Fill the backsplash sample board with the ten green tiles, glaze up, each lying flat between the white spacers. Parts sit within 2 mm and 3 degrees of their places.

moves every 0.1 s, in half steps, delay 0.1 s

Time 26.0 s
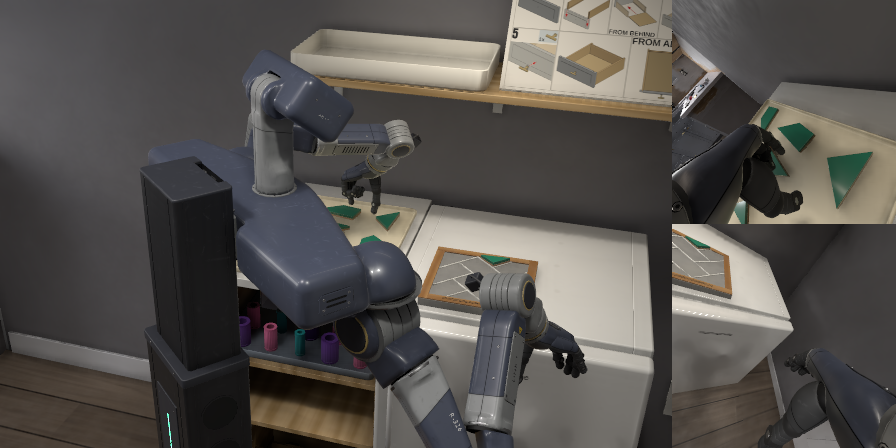C528 R583715528500600500585500553096t515488623i521606624m504606625r487607622l472604602e550714455 L512722708500600500574500433038t516490624i515417625m507457574r490460566l478460559e459660664

L408498559500476500500e466500499
L410498559500476500500e472506499
L410498559500478500500e480508501
L412502557500478500500e484510498
L415508552502476502500e496516500
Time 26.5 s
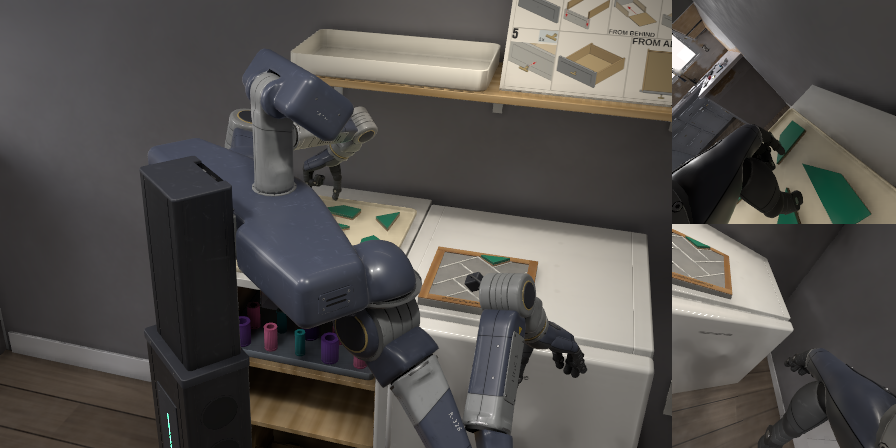C528 R583715528500600500585500553096t515488623i521606624m504606625r487607622l472604602e549714455 L487722725500600499587499451038t516490624i515417625m507457574r490460566l478460559e450660664

L431516542502476502500e510518502
L451524531500476500500
L470526517500476500500
L488522504502478500500
L496510500502488502500
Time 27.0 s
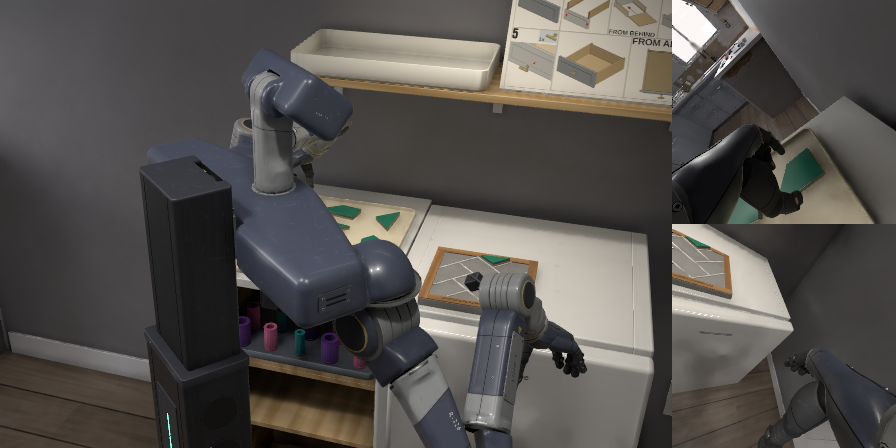C528 R583715528500600500585500553096t515488623i521606624m504606625r487607622l472604602e549713455 L471727736500600499596499472038t516490624i515417625m507457574r490460566l478460559e453665664

L498502498
hold
hold
hold
hold
L502498496
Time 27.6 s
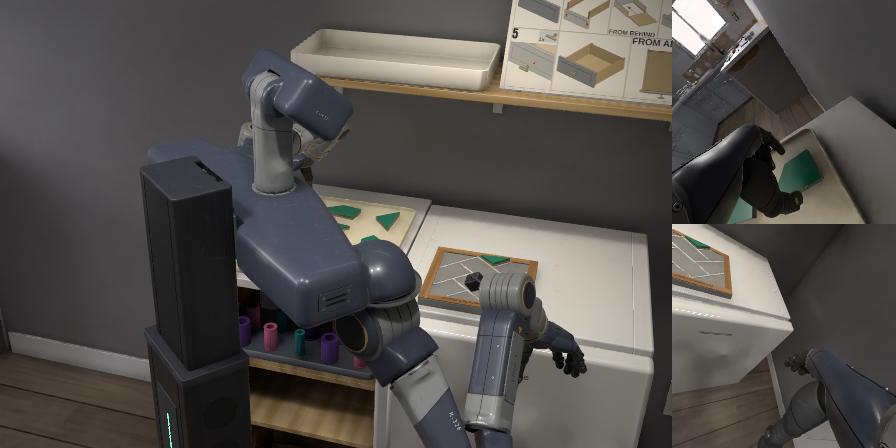C528 R583715528500600500585500553096t515488623i521606624m504606625r487607622l472604602e549713455 L470729737499600500597501478038t516490624i515417625m507457574r490460566l478460559e456667664

hold
hold
hold
L500506496500498498500
L500516496
L500520496
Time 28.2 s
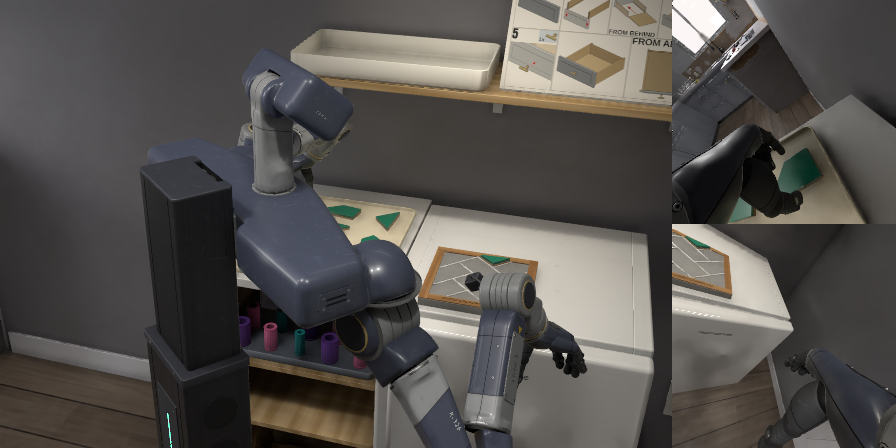C528 R583715528500600500585500553096t515488623i521606624m504606625r487607622l472604602e549713455 L471730736500600500598500478038t516490624i515417625m507457574r490460566l478460559e456667664

L498520498502498500500
L498514498
L498506498500500500500
hold
hold
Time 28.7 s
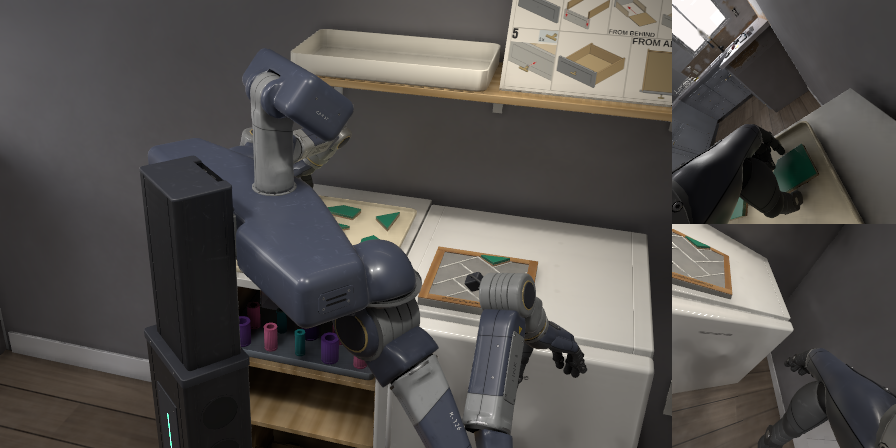C528 R583715528500600500585500553096t515488623i521606624m504606625r487607622l472604602e549713455 L471734736500600500598500479038t516490624i515417625m507457574r490460566l478460559e456670664

Lt499496500i500504500
Lt499488500i500512500
Lt500488500
Lt500494500i500505500
Lt500497499i501506499r500500499
Lt501490499i502512498m500500497r500500497l501500498
L500498498t501485498i502517497
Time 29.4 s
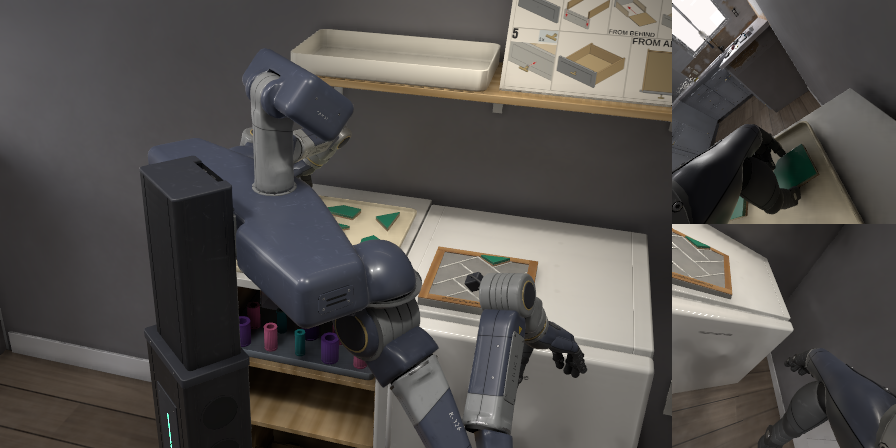C528 R583715528500600500585500553096t515488623i521606624m504606625r487607622l472604602e549713455 L471734736500600500598500479030t515484625i514423626m507457574r490460566l478460559e456670664

L500490498i502515497m500500497r500500497l501499497
L500482496500502500500t502482497i502517497m500500497r500500497
L502470494500508500500m500500497l501500498
L508462488502514500500m500500497r500500497l500500498
L521460475500516500500
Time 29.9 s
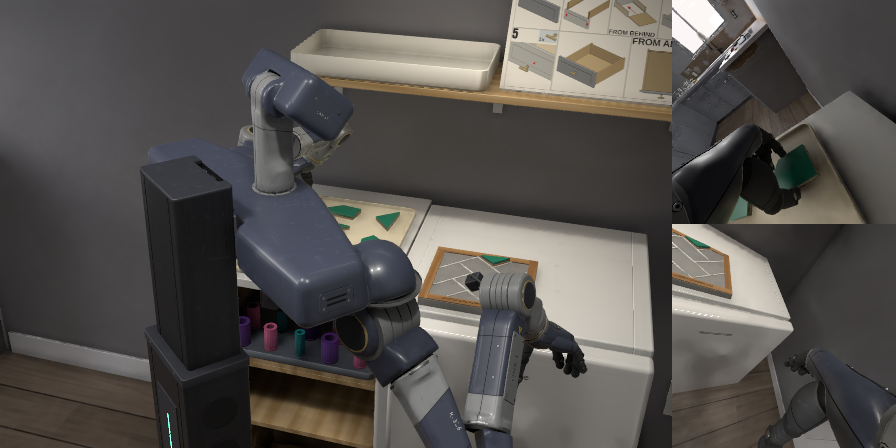C528 R583715528500600500585500553096t515488623i521606624m504606625r487607622l472604602e549713455 L471731736500600500597500476029t515484624i515424625m507457569r490460561l479460556e454668664

L535464463500516500500t501483497m500500497r500499497l500500498e478470497
L551476449500516500500e488472498
L560486438500516500500m500500497r500499498l500499498e494480498
L566492432500516500500
L572494428498514500500
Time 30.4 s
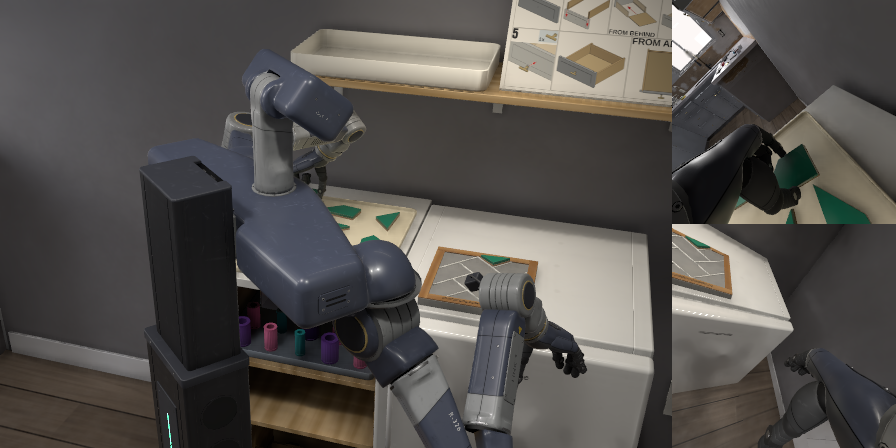C528 R583715528500600500585500553096t515488623i521606624m504606625r487607622l472604602e549714455 L482724725500600501592500461028t515484624i515424625m507457565r490459558l478459553e448661664

L574498426498516498500m500499499r500499499l500499498e520496501
L574498426500516498500e524496501
L574498426500516500500e532498501
L574498426498516500500m500499499r499498499e542496501
L574498426498516500500e550480497
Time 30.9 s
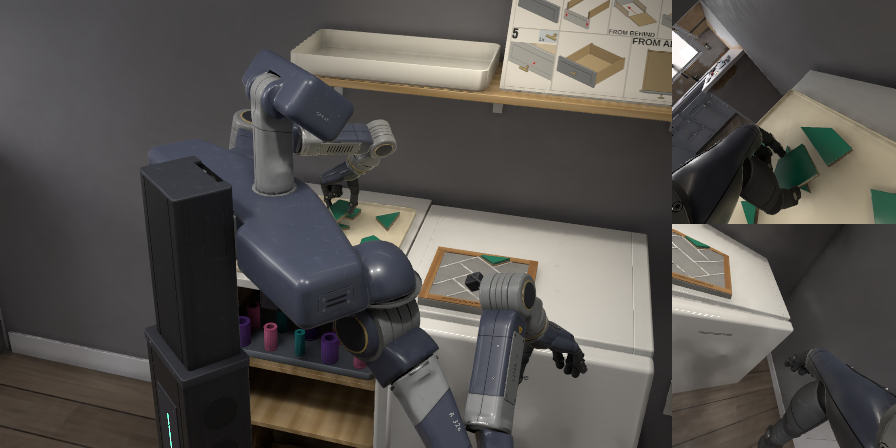C528 R583715528500600500585500553096t515488623i521606624m504606625r487607622l472604602e550713455 L503723705500600501585500448029t515484624i515424625m507456563r490458556l478458551e453660664

L574498426500516500500e556478494
L574498426500516500500e562472490
L572498426498516500500e566480488
L572498426498516500500e566482484
L572500426500516498500e569484480
